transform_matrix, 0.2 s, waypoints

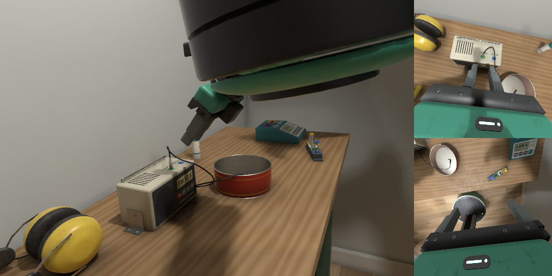R 546 -336 389, 0 0 -100, 0 -100 0, 110. L 728 1 166, 64 -1 -77, -2 -100 0, 26. Camera 422 496 325, 47 -84 -27, -88 -47 -7
right matrix: 1.000 0.000 -0.002 0.546 0.000 -1.000 0.001 -0.336 -0.002 -0.001 -1.000 0.389; gripper: 0.110
left matrix: 0.771 -0.016 0.637 0.728 -0.012 -1.000 -0.011 0.001 0.637 0.001 -0.771 0.166; gripper: 0.026

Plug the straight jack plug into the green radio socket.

right matrix: 1.000 0.001 -0.001 0.547 0.001 -1.000 0.000 -0.336 -0.001 0.000 -1.000 0.389
left matrix: 0.773 -0.015 0.634 0.711 -0.012 -1.000 -0.009 0.002 0.634 0.000 -0.773 0.187
